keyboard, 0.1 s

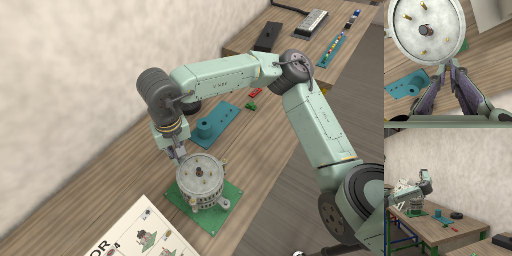R -92 518 301, 0 100 0, -92 -1 -40, 9. Base. Camera 700, -8 79 60, 100 10 0

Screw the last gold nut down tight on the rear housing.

> e12 x9
